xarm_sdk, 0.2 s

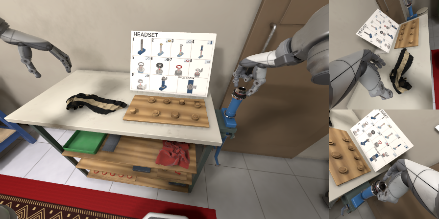R 543 -237 149, 9 -6 -99, 91 42 5, 25, tips 14 22 134, 16 79 135, 6 47 80, -11 43 71. L 554 481 177, 0 0 -100, -64 77 0, 81, tips 11 -2 134, 25 -100 136, 7 -100 135, -11 -100 131. Base. Head 5 42. Camera 137 8 391, 74 7 -67, 9 -100 0
right.set_servo_cartesian([543.4, -237.0, 149.3, 177.0, 5.2, 114.3])
right.set_gripper_position(204)
right.move_thumb(13.9, 22.0, 134.1)
right.move_index(16.4, 79.1, 135.4)
right.move_middle(6.3, 47.0, 80.2)
right.move_ring(-10.5, 43.4, 71.4)
left.set_servo_cartesian([554.4, 481.2, 176.8, 179.9, 0.2, -140.2])
left.set_gripper_position(667)
left.move_thumb(10.7, -2.5, 133.6)
left.move_index(24.9, -100.0, 135.6)
left.move_middle(6.8, -100.1, 135.4)
left.move_ring(-11.5, -100.4, 131.2)
base.move(0.0, 0.0, 0.0)
head.move(5.1, 41.9)

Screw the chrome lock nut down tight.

right.set_servo_cartesian([543.4, -237.5, 149.0, 177.0, 5.2, 113.8])
right.set_gripper_position(147)
right.move_thumb(14.8, 26.7, 134.1)
right.move_index(16.3, 74.3, 135.4)
right.move_middle(6.7, 47.0, 79.7)
right.move_ring(-10.4, 43.6, 71.3)
left.set_servo_cartesian([554.4, 481.3, 176.8, 180.0, 0.2, -140.2])
left.set_gripper_position(666)
left.move_thumb(10.8, -1.5, 133.7)
left.move_index(24.7, -99.8, 135.2)
left.move_middle(6.8, -100.3, 135.4)
left.move_ring(-11.5, -100.5, 131.2)
